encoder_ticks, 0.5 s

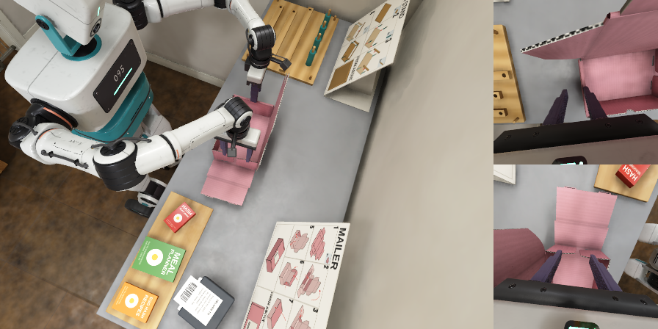R joints 113 7 -115 75 -62 76 -33, 504 -15 86, 1 1 -100, -100 -5 -1, 70. L joints 85 46 -74 96 -92 103 -127, 483 238 90, 1 0 -100, 6 -100 0, 40. Torso joints 351. Base. Camera 629 -389 959, -9 37 -92, 94 34 5
3329,2127,738,2903,1342,2908,1671,70,3016,2567,1210,3144,999,3218,608,40,351,0,0,2048

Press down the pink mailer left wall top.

3315,2121,732,2891,1341,2907,1664,72,2990,2568,1198,3138,981,3193,598,40,349,0,0,2048
